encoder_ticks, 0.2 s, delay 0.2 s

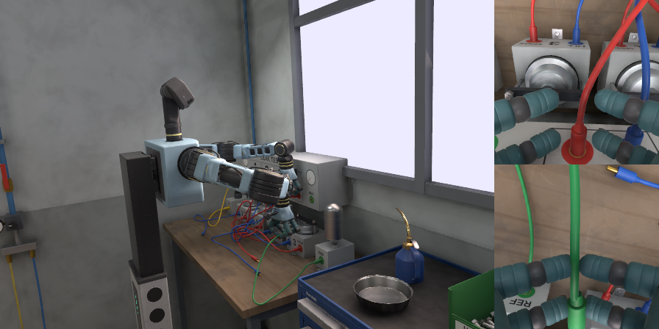R joints 67 71 -86 126 73 -80 -48, 369 -250 137, 1 1 -100, -26 96 1, 1, tips 19 -8 107, 19 9 107, -19 12 106, -19 -12 106. L joints 82 -5 -79 61 75 -95 -24, 511 -78 238, 6 0 -100, -4 100 0, 24, tips 19 20 109, 19 -20 109, -19 -20 109, -19 20 109. Torso joints 824. Base. Camera -325 -1436 674, 42 89 -17, 90 -44 -7
2813,2852,1066,3487,2877,1142,1500,1,19,-8,107,19,9,107,-19,12,106,-19,-12,106,2987,1992,1147,2737,2900,972,1775,24,19,20,109,19,-20,109,-19,-20,109,-19,20,109,824,0,0,2048

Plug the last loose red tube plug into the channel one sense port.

2886,2959,1160,3408,3004,1070,1449,0,19,8,92,19,-14,82,-19,-10,84,-19,10,84,2974,1964,1165,2867,2953,900,1735,24,19,20,109,19,-20,109,-19,-20,109,-19,20,109,824,0,0,2048
